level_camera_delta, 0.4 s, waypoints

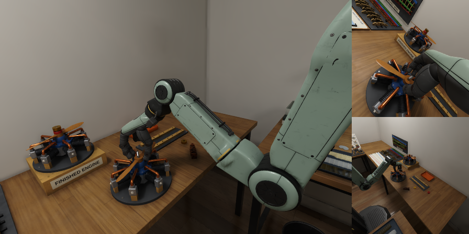R -150 357 545, -1 100 2, -93 -2 37, 42, tips 19 25 148, 31 86 149, 8 87 149, -13 49 75. Base. Camera 475, -2 38 93, 100 5 0

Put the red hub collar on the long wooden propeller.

R500489500500500500501t500499500i500500500m500500500r500499504 B500500500
